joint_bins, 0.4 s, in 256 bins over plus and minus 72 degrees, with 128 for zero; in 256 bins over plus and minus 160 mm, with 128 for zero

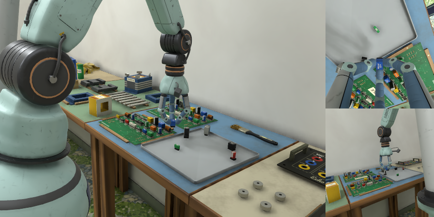R joints -17 18 120 -6 33 -103, 373 118 77, 0 -1 -100, -57 82 -1, 15, tips 0 -17 146, 14 7 146, -13 7 146. Torso joints 222. Base. Camera -108 -641 411, 48 82 -31, 87 -49 3

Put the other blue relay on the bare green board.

108 134 116 121 134 127 1 128 128 128 128 128 128 128 128 128 128 128 128 128
